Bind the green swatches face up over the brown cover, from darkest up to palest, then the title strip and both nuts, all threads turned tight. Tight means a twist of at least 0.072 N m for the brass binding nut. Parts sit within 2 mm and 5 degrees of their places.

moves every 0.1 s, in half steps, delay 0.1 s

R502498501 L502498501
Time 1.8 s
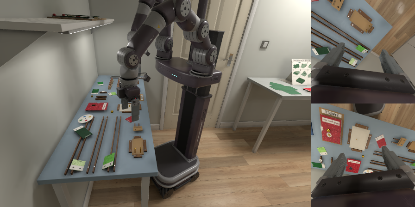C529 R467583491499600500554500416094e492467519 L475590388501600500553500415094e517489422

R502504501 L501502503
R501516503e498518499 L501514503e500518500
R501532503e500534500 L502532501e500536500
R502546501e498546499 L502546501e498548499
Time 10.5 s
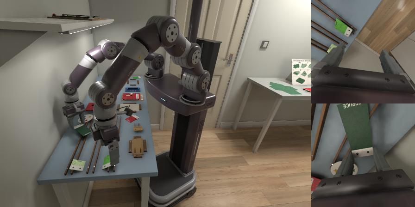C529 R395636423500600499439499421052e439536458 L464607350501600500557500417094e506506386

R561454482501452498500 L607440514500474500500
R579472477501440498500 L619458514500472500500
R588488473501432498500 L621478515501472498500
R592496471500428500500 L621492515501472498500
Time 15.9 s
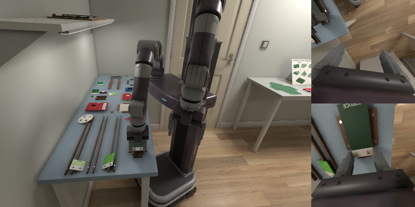C529 R484638383500600500599500513052e490531432 L529594357500600500591500458094e543484403

R501516503
R501516503
R502512501
R501506503500500500511
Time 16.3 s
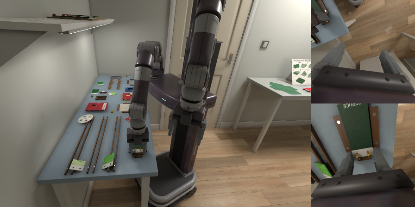C529 R484641383500600500599500513052e490533431 L529594357500600500591500458094e543484403

hold
hold
hold
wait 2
R502484501
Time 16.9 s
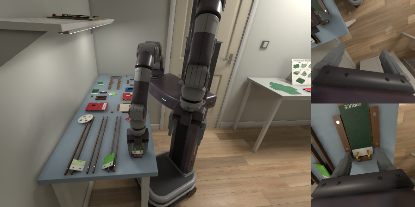C529 R484642383500600501599500513063e490534431 L529594357500600500591500458094e543484403

R501468503
R499450509500504500500
R495440516500508500500
R489440536500516500500
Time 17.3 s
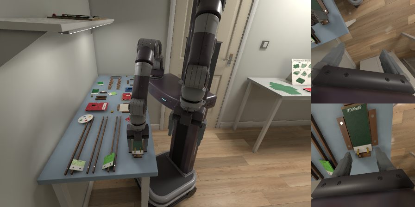C529 R484635384500600500599500512063e490530432 L529594357500600500591500458094e543484403

R480450561502526501500
R472470589502538501500
R464486610500548500500 L501498503500500500500
R457494624500554500500
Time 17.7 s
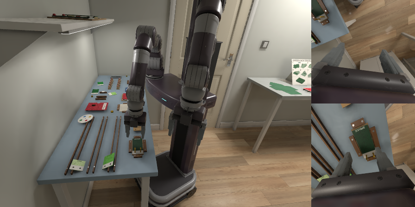C529 R479626398500600500600500490063e488517440 L529594357500600500591500458094e543484403

R452498631502558501500
R451498633503560499500
R452498631503560499500e458466551 Le500502500
R451498630502560501500
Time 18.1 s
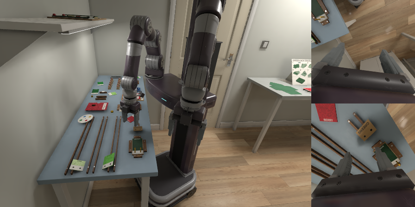C529 R470626421500600500589500455063e481508452 L529594357500600500591500458094e543485402

R446500629502560501500
R443500630502560501500
R441500626502558501500
R439498625502558501500
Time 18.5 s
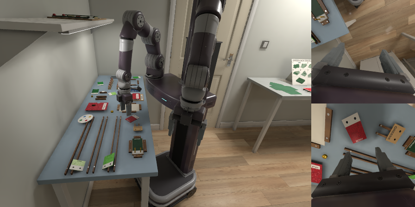C529 R459626447501600499563499422063e470502465 L529594357500600500591500458094e543485402

R438498624502560501500
R434500622502560501500
R431500620503560499500
R425500618504560500500
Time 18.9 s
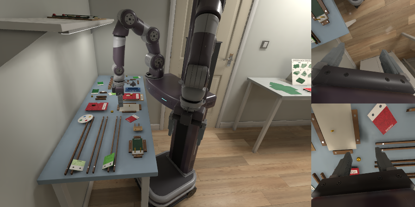C529 R445626472501600499525499403063e459501481 L529594358500600500591500458094e543485402

R423500617503560502500
R420500615503560502500
R417500616502560501500
R414500613503558502500
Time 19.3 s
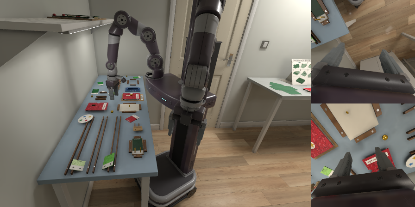C529 R427626499501600499477499403063e450503499 L529594358500600500591500458094e543485402

R410500611503560502500
R408500607504560500500
R406502606502560501500
R406504604502558501500
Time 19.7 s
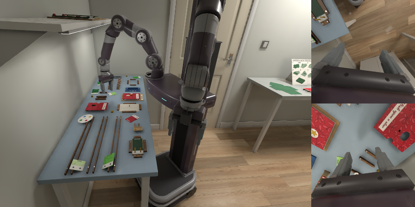C529 R411626519501600499443500418063e443508514 L529594358500600500591500458094e543485402

R404508603503560502500
R404514598503558502500
R407520595503556502500
R417522582502550501500
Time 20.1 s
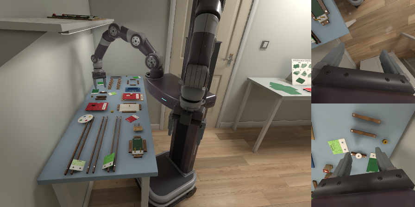C529 R389628541501600499412500453063e435519525 L529594358500600500591500458094e543485402

R431522568502540501500
R451516547503528502500
R470510528503518502500
R487504513
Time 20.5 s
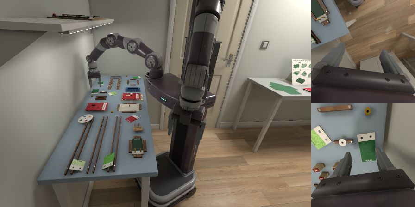C529 R376632554501600500403501477063e429535532 L529594358500600500591500458094e543485403

R498500503501502503500
hold
hold
R502498501
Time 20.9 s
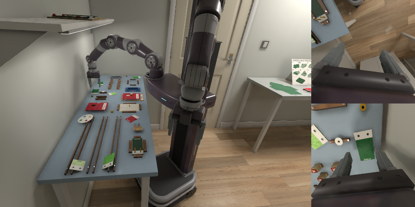C529 R375633555500600500402500479063e428538533 L529594358500600500591500458094e543485403

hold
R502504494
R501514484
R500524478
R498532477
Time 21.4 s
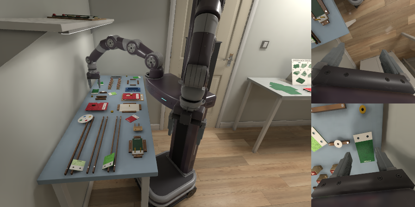C529 R375634553500600500402500479063e428538532 L529594358500600500591500458094e543485403

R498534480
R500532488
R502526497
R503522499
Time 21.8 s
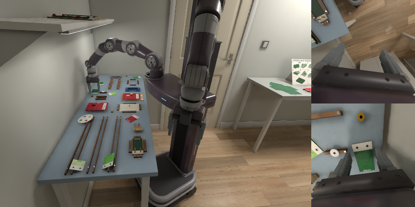C529 R374641550501600500402501479063e426543531 L529594358500600500591500458094e543485403

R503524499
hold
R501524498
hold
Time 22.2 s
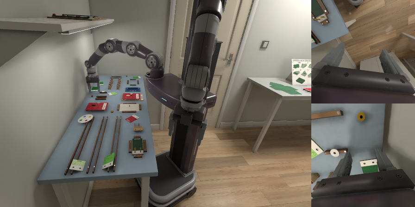C529 R374641550502600500402502479062e426544531 L529594358500600500591500458094e543485402

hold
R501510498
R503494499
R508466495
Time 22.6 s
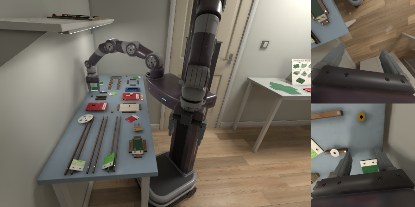C529 R374641550502600500402502479062e426544531 L529594358500600500591500458094e543485402

R518438490
R540428478501498503500
R562436466
R587456453500498500500
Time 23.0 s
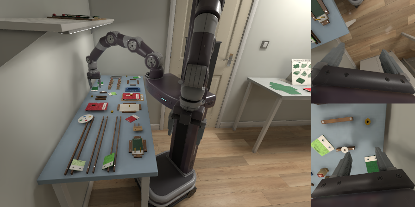C529 R379630547500600500402500478063e429532529 L529594358500600500591500458094e543485403

R605476443498498499500
R616490436498498499500
R623494434499496497500
R623496434
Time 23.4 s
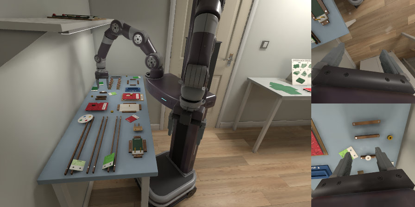C529 R398626537499600500403499477063e439515524 L529594358500600500591500458094e543485403

R618496438499498497500
R604498445498498499500
R586498455498498499500
R560498469e513482487 Le500502500
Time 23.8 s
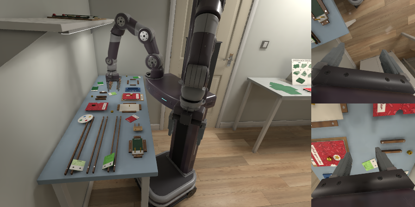C529 R421626524499600500403499475063e449505517 L529594358500600500591500458094e543485403

R535498482
R517500492
R507500497
hold
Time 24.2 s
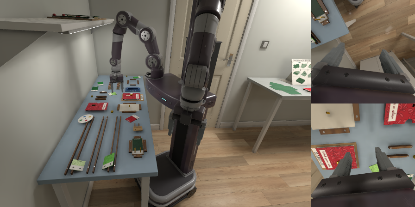C529 R430626520500600500403500475063e451502515 L529594358500600500591500458094e543485403

hold
B500499500
B496491497
B490478493
R500502507500498500500 B485465490
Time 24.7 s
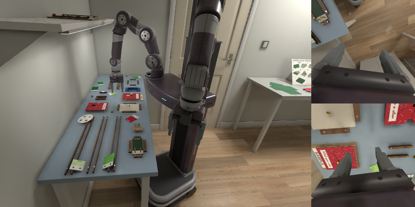C529 R430626520500600500403500475063e451503517 L529594358500600500591500458094e542485404

B483460488
R499502509 B485465489
B491478493
hold
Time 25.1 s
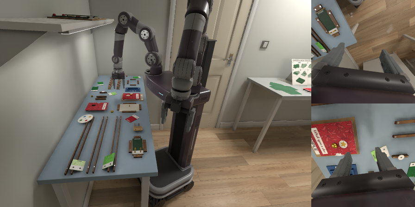C529 R429626539500600500403500477063e450503535 L523593374500600500589500455094e538485420

hold
hold
hold
hold
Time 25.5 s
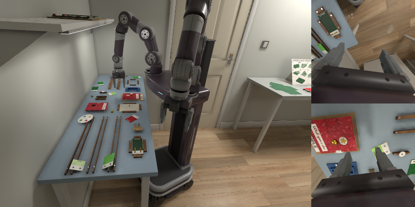C529 R429626541500600501403500478063e450502537 L522594376500600500589500455094e537485421

hold
hold
hold
R498498499500494500500
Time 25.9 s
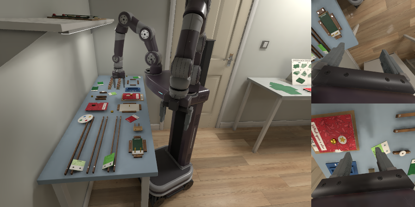C529 R429626543500600500403500478063e449503537 L521594378500600500589500455094e537485422

R492498502500484500500
R481500507500470500500
R473500509500454500500
R463498510499438502500
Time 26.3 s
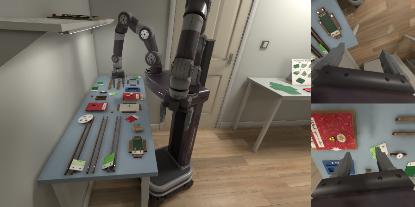C529 R427626543500600500406500467063e449503537 L522594377500600500589500455094e537485422

R456498510499428502500
R455498512500422500500
R454500513500420500500
R452500512499418502500
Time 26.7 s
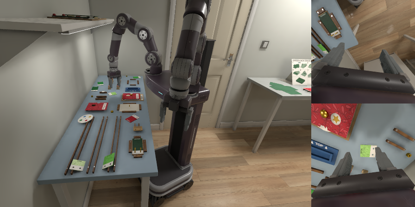C529 R418626545500600500433500426063e445505538 L522594377500600500589500455094e537485422

R451500514499418502500
R451498514500418500500
R454498513500418500500
R453498510499420502500
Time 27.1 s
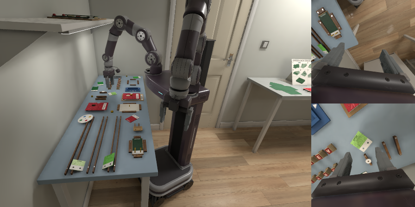C529 R409626547500600500479500402063e441509539 L521594377500600500589500455094e537485422

R452500512499420502500
R452498512499418502500
R454498513499418502500
R454498513501420503500
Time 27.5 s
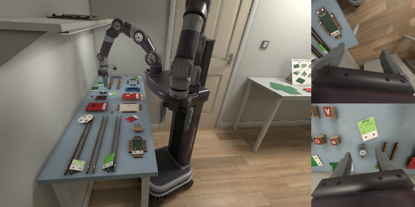C529 R397626550501600499544499410063e437513540 L521594377500600500589500455094e537485422

R452500512501418503500
R452502512499418502500
R454508513499420502500
R454512513501422503500
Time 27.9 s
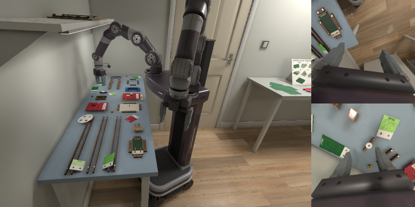C529 R388626552500600500583500444063e433519541 L521594377500600500589500455094e537485422

R455518512501422503500
R460518510499432502500
R469520508500444500500
R480514506501462503500
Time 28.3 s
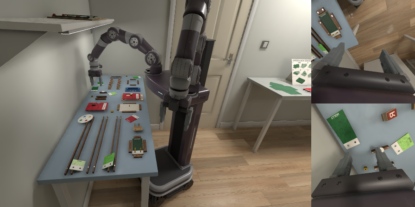C529 R377630555501600499600499502063e428527543 L521594377500600500589500455094e537485422

R489510502501476503500
hold
hold
hold
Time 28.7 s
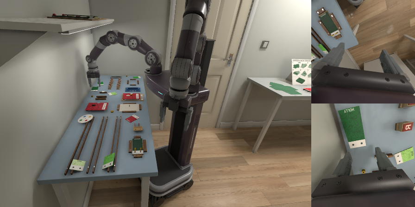C529 R374633556500600500598500522063e426531543 L521594377500600500589500455094e537485422

hold
R493510500
R486522500
R484530499
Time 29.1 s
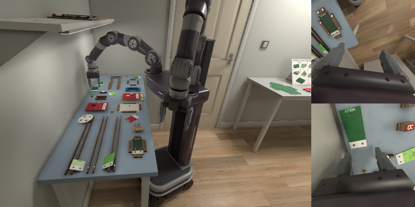C529 R373633556500600500598500522063e425532543 L521594377500600500589500455094e537485422

R487534499
R493534500
R497530501
R502522501
